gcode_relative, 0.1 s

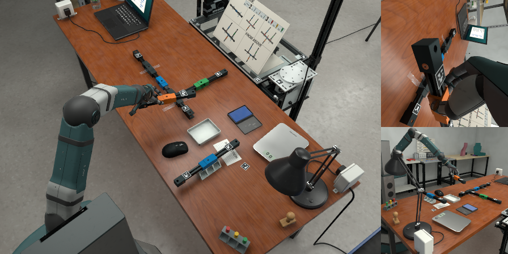R 348 -594 163, -27 -55 -79, 93 -37 -6, 24, tips 16 28 124, 21 68 125, 4 68 125. Base. Camera -496 -13 1277, 45 -41 -79, -67 -74 0

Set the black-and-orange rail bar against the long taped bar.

G91 G1 X19.1 Y-19.7 Z5.1 A-0.1 B0.0 C0.8 S9.4
